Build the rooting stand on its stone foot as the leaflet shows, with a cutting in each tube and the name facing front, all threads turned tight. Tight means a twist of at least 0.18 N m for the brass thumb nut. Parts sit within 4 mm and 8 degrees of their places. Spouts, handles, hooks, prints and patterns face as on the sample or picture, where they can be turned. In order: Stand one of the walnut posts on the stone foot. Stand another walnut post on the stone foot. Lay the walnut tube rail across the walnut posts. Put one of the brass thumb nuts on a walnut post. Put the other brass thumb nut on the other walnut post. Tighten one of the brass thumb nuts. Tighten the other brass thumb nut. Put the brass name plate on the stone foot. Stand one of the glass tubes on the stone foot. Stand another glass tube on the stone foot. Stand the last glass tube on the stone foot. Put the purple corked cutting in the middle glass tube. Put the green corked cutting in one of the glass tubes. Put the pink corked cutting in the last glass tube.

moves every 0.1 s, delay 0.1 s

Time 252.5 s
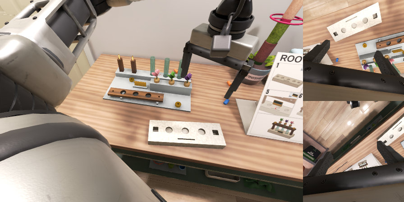C549 R572543252500600500423500564110e613505195 L532560315500600500423500564110e465515340 E540549

hold
L495501507500499500460
L489503517500497500460
L480505529500495500460
L473506539500493500476
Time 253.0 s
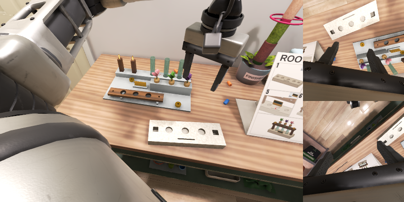C549 R572543252500600500423500564110e613505195 L527561322500600500420500560055e458517341 E540549

L468507546500493500500
L466508549500492500500
L465508551500492500500
L465508551500492500500e467504493
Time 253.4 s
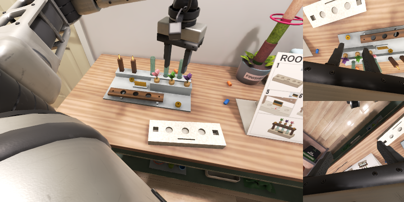C549 R572543252500600500423500564110e613505195 L514564340501600500414501551046e445520340 E540549

L465508551501492501500
L465507551501492501500
L465507550500491500500
L465508550500491500500
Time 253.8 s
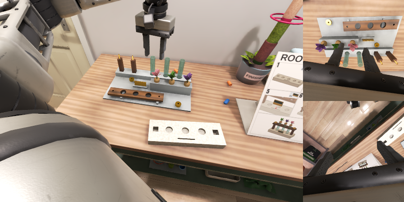C549 R572542252500600500423500564110e613504195 L496567366500600499408500538046e431523336 E540549

L466508551501492500500
L466509551501492500500
L467513549501492500500
L471519545501493500500
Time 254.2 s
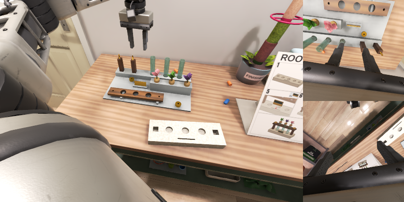C549 R572542252500600500423500564110e613504195 L480572388501600499404501526046e430525336 E540549

L479526533501495501500
L488530519501497501500
L496525509e505504501
L500518503
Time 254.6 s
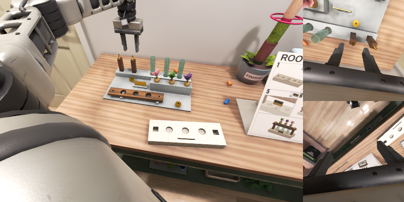C549 R572543252500600500423500564110e613504195 L473582398500600500402500521046e433528338 E540549

L502509500
hold
hold
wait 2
L500508500
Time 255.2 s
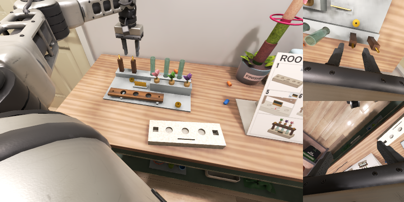C549 R572543252500600500423500564110e613505195 L473586398500600500402500521046e434529338 E540549

L501517500
L501528500499502499500
L501535500
L501536501500502500500
